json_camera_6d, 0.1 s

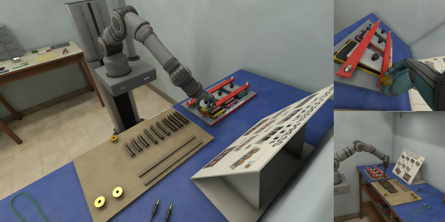R 162 -8 685, 8 76 64, 97 -21 12, 25, tips 13 20 104, 20 56 106, 6 59 106. Base. Camera 1288, -9 -76 -64
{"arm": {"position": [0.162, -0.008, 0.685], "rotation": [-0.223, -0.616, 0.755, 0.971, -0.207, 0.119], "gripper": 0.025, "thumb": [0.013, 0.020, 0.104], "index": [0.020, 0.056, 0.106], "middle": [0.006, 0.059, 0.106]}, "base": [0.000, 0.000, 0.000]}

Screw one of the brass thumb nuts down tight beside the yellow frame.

{"arm": {"position": [0.162, -0.008, 0.684], "rotation": [-0.133, -0.633, 0.763, 0.988, -0.149, 0.049], "gripper": 0.007, "thumb": [0.014, 0.037, 0.100], "index": [0.019, 0.051, 0.103], "middle": [0.005, 0.049, 0.103]}, "base": [0.000, 0.000, 0.000]}
